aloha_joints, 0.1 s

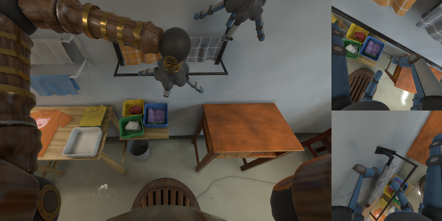R joints 61 109 -70 113 91 -82 -104, 715 -268 605, 50 1 -87, -82 33 -47, 44, tips 0 -32 179, 144 0 160, 0 32 179, -143 0 160. L joints 25 108 -87 130 -102 88 90, 564 -24 438, 47 1 -88, 85 -28 45, 45, tips 0 32 179, 145 0 159, 0 -32 179, -146 0 158. Torso joints 406. Base. Head 0 54. Camera 110 -2 860, 58 0 -82, 0 -100 0
[0.437, 1.889, -1.523, 2.261, -1.775, 1.543, 1.575, 0.23, 0.000, 0.032, 0.179, 0.145, 0.000, 0.159, 0.000, -0.032, 0.179, -0.146, 0.000, 0.158, 1.068, 1.909, -1.225, 1.964, 1.587, -1.436, -1.822, 0.23, 0.000, -0.032, 0.179, 0.144, 0.000, 0.160, 0.000, 0.032, 0.179, -0.143, 0.000, 0.160, 0.406, 0.000, 0.000, 0.000, -0.002, 0.951]

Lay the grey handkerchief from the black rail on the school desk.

[0.421, 1.931, -1.447, 2.198, -1.709, 1.583, 1.492, 0.23, 0.000, 0.032, 0.179, 0.147, 0.000, 0.158, 0.000, -0.033, 0.179, -0.146, 0.000, 0.158, 1.067, 1.910, -1.224, 1.964, 1.588, -1.437, -1.822, 0.23, 0.000, -0.032, 0.179, 0.146, 0.000, 0.157, 0.000, 0.032, 0.179, -0.147, 0.000, 0.156, 0.406, 0.000, 0.000, 0.000, -0.002, 0.951]
